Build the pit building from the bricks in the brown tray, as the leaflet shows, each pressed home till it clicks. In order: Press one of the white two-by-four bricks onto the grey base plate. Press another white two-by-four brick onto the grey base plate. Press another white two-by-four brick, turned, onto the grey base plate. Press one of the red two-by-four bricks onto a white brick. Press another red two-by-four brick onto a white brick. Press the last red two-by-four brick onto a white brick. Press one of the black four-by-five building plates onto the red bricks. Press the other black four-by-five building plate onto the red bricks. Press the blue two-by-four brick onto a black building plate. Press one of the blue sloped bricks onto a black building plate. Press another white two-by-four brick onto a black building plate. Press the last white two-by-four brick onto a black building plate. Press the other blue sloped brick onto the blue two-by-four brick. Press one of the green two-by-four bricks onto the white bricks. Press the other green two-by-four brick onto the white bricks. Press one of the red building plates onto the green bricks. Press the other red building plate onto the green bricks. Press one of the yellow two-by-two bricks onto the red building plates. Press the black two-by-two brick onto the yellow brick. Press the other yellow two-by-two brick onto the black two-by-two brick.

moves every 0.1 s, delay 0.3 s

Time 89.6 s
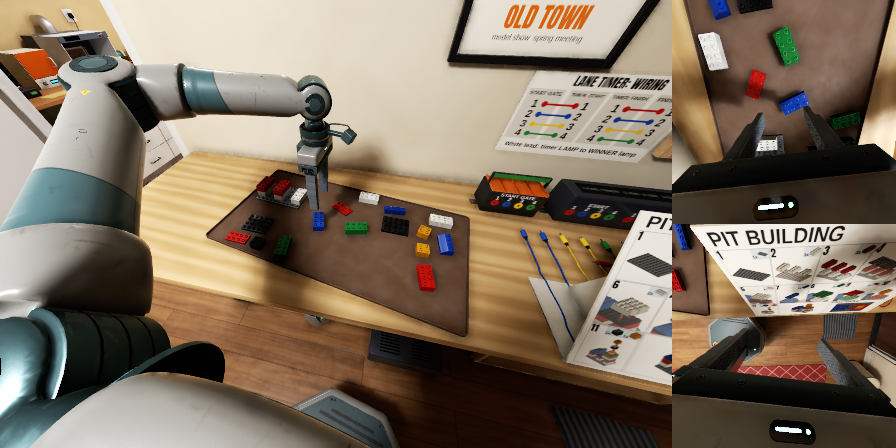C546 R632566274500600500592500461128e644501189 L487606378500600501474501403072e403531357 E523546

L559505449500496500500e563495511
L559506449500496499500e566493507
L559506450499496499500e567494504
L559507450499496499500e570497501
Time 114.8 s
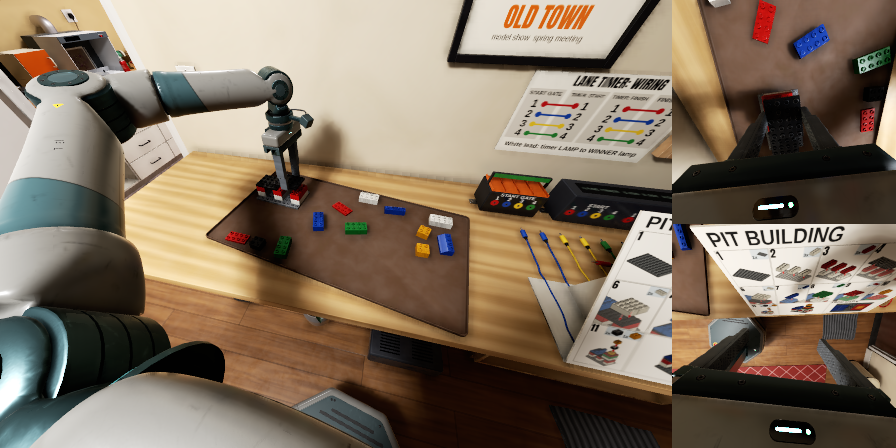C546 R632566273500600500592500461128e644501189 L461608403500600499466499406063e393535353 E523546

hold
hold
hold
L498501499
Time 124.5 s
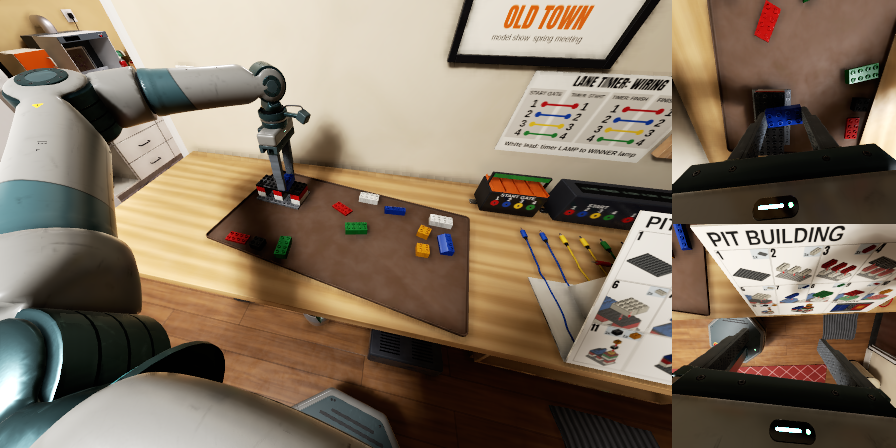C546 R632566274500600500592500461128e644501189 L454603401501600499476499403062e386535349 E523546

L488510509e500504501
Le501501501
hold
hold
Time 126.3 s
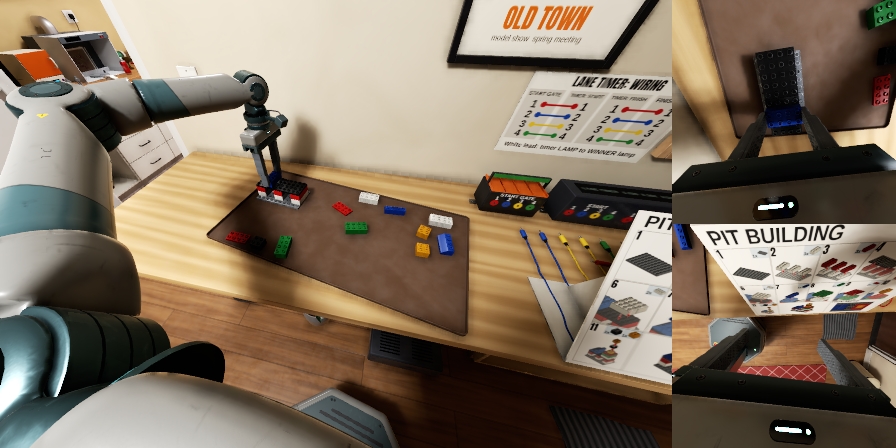C545 R633566274500600500592500461128e644501190 L443610412500600501466501406062e385538349 E523546

L499514499500500500500
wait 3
L499508499
L499503499
L499501499
L500500499500500500510
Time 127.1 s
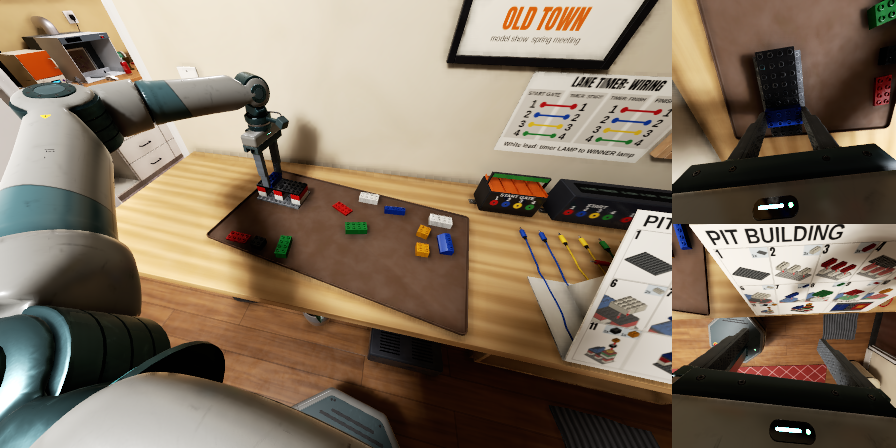C545 R633566274500600500592500461128e644501191 L443610412500600500466500406062e385539350 E523546

hold
L500499499
hold
L500495498
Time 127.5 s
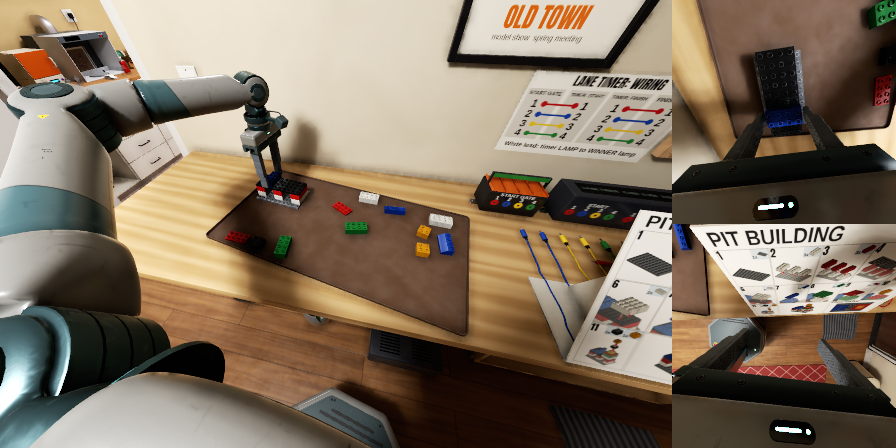C546 R633566274500600500592500461128e644501190 L443610411500600500466500406072e385538349 E523546

L503487497
L511477494
L529477486500499500500
L548483477e522487511
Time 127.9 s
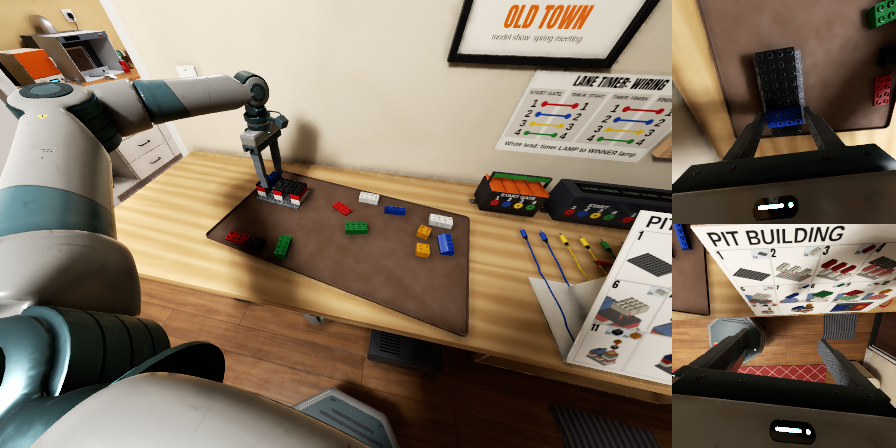C546 R632566274500600500592500461128e644501189 L443610411500600500466500406072e385538348 E523546

L561492471500498500500e530487515
L567497468500498500500e535488517
L568500467500497500500e539491518
L569502467499497500500e542493518
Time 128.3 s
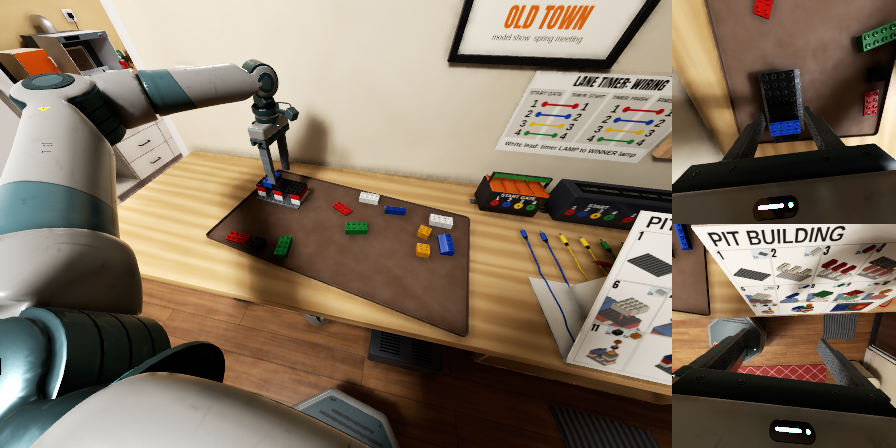C546 R633566274500600500592500461128e644501189 L456603405500600500467500406072e390534351 E523546

L569503467499497499500e546494518
L569504467e549494517
L568504467500498499500e552494516
L568505467500498499500e555496515
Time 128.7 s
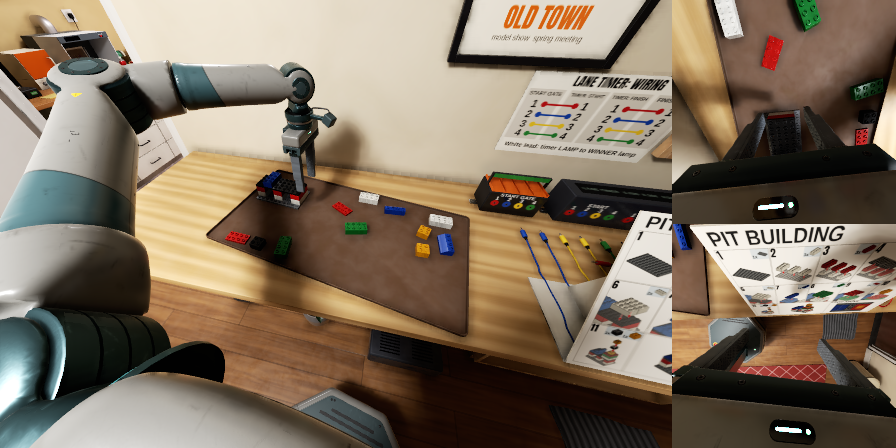C546 R632566273500600500592500461128e644501189 L476604396499600500470500405072e399532355 E523546

L568505467500497499500e558496513
L568506467e561498511
L568507467500497499500e562498508
L568507468
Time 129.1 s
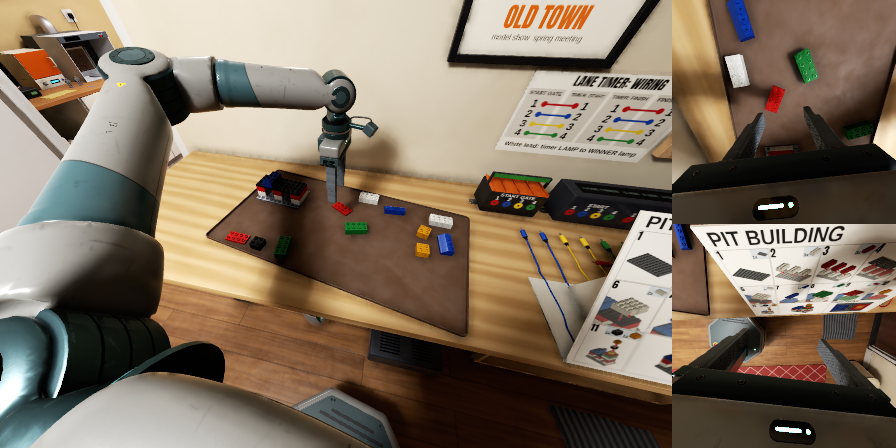C546 R632566273500600500592500461128e644501189 L499605386500600500472500404072e416529361 E523546

L568507468500497499500
L568508468
L568509467500497499500e569504496
L568509467e570503492
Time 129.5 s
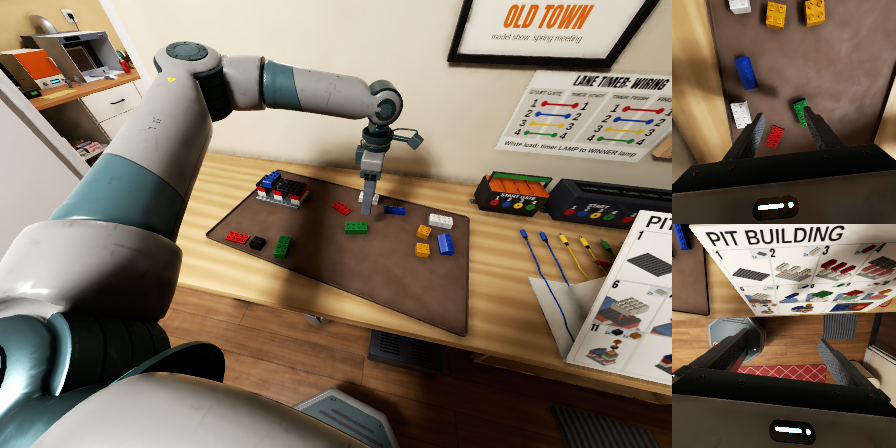C546 R632566273500600500592500461128e644501189 L522608375500600500476500403072e436528364 E523546

L567510468500497500500
L566510468
L563511470500497499500
L557512473e558511482
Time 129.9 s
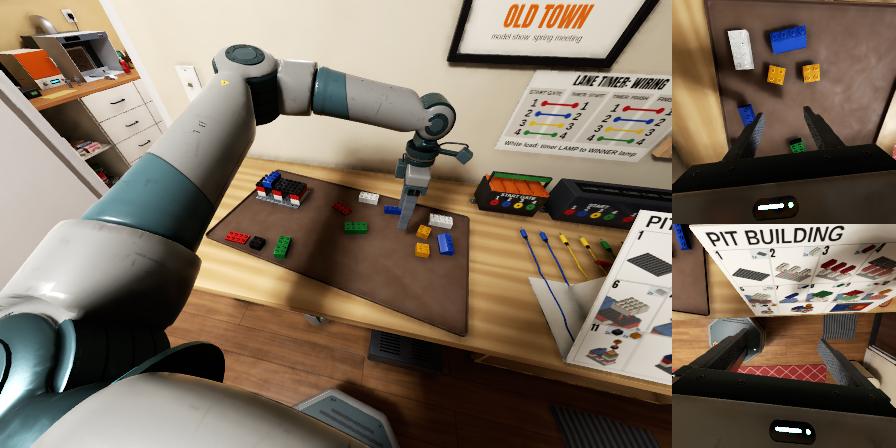C546 R632566273500600500592500461128e643501189 L548611363499600500479500402072e464529362 E523546

L544512479e547510484
L531511484500499499500e533511488
L517507491e519508493
Le508506497
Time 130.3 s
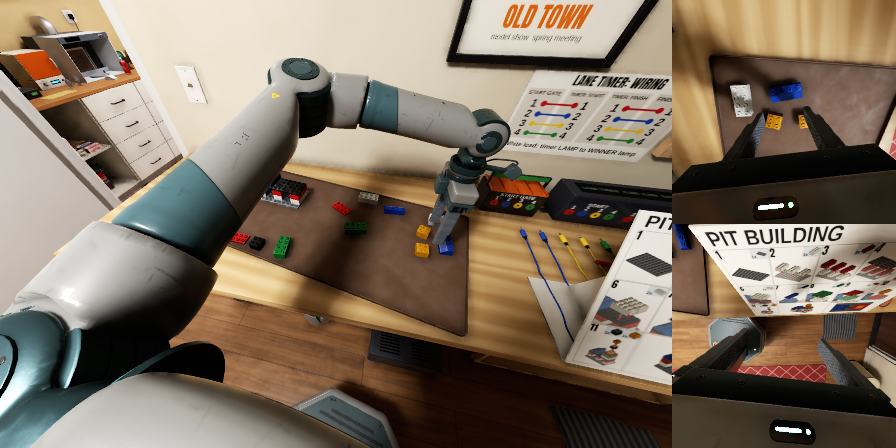C546 R632566273500600500592500461128e643501189 L568616354499600500481500402072e484533357 E523546

hold
L499500499
hold
hold
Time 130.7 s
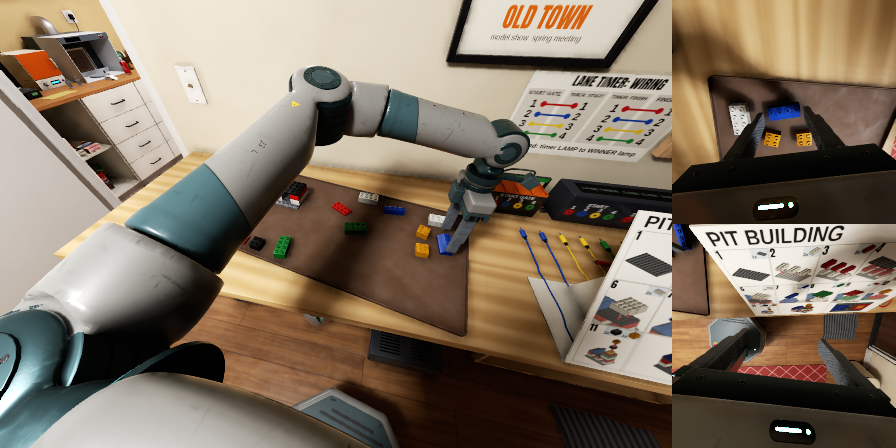C546 R632566274500600500592500461128e643501189 L572618352500600500482500402072e488534355 E523546

L499500499501499500503
L499502499
L499507499
L499512499
L499513500
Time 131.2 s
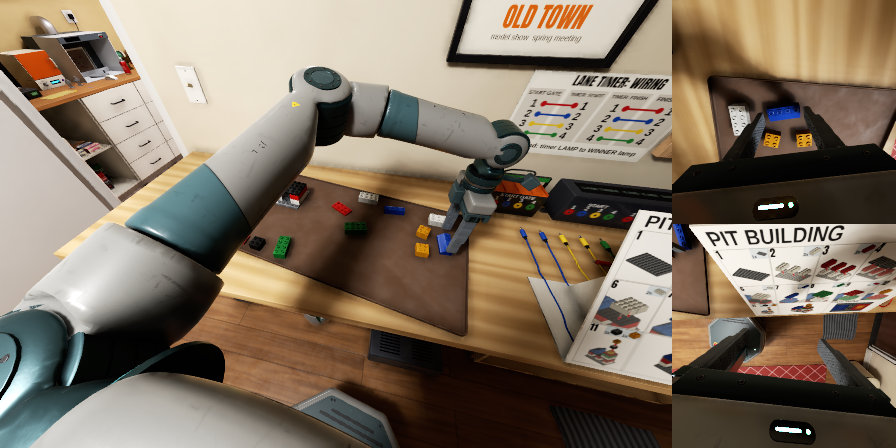C546 R632566274500600500592500461128e643501189 L573618352500600500482500402075e488535355 E523546

L499511500
L499506500
hold
hold
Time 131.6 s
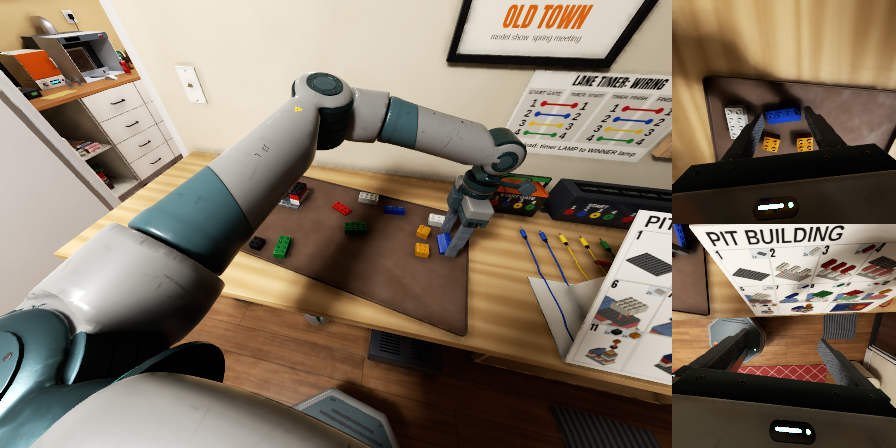C546 R632566274500600500592500461128e643501189 L573622352500600500483500401075e489537355 E523546

L499499499500500500460
L499499499500500500460
L499499499500500500460
L498499500500500499490
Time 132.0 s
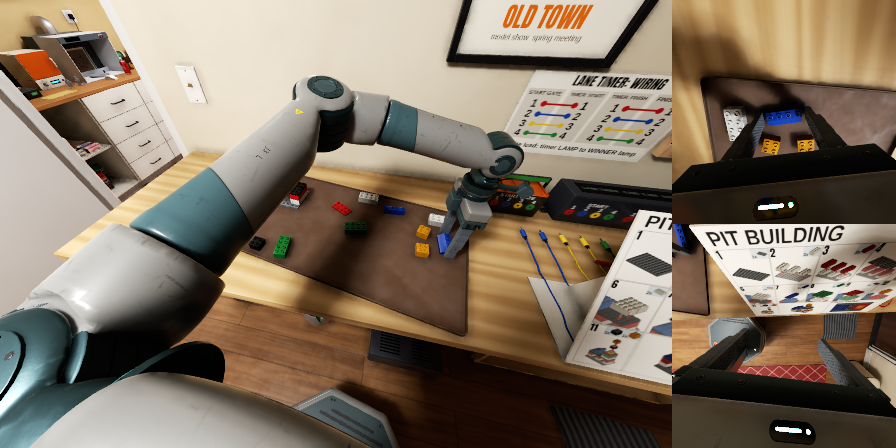C546 R632566274500600500592500461128e643501189 L573623352500600500483500401075e489538355 E523546

L498499500500500499490
L498499500500500500490
L499499499
L499499499500500500500
